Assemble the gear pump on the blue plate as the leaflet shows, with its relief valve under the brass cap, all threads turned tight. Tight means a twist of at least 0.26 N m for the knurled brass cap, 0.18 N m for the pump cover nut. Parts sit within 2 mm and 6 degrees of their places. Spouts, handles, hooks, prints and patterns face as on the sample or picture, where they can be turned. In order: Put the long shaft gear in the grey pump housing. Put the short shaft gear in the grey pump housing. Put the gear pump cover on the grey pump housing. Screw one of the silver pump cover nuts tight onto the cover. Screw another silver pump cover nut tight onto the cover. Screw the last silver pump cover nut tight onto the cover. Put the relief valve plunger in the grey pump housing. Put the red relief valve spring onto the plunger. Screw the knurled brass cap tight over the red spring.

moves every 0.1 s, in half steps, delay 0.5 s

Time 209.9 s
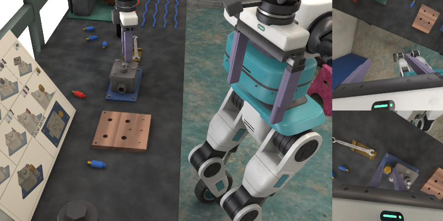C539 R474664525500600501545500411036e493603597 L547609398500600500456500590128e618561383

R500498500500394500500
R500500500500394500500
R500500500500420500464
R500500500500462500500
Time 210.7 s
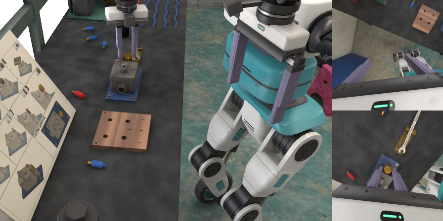C539 R474664525500600500589500546036e493604597 L547609398500600500456500590128e618561383

R498500499500526500500e499494502
R498500499500572500500
R500500500500604500500
R500500500500614500500
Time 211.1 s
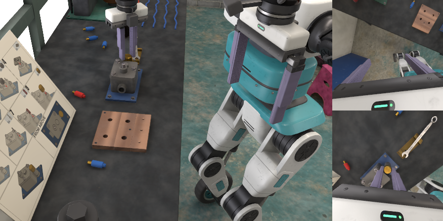C539 R475664525500600500584500555029e493604597 L547609398500600500456500590128e618561383

R500500500500588500500
R498500499500542500500e500494500 Le499500502
hold
hold
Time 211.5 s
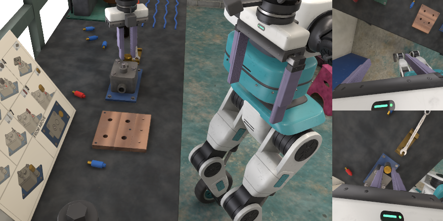C539 R475664525500600500598500522029e493603597 L547609398500600500456500590128e619561383

hold
R500500500500548500500
R500500500500596500500
R500500500500612500500
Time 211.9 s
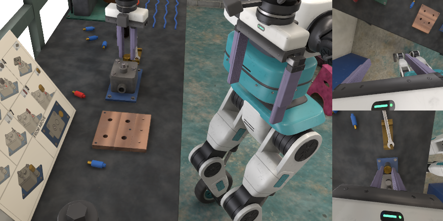C539 R475664525500600500596500471029e493603597 L547609398500600500456500590128e619561383

R498500499500606500500
R498500499500566500500
hold
hold
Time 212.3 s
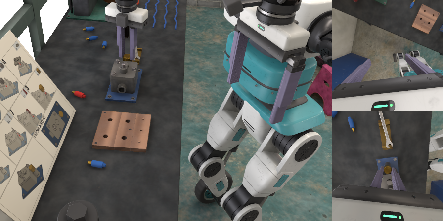C539 R475664525500600500585500447029e493603597 L547609398500600500456500590128e619561383

hold
R500500500500548500500e501492502 Le500502500
R500500500500596500500
R500500500500612500500
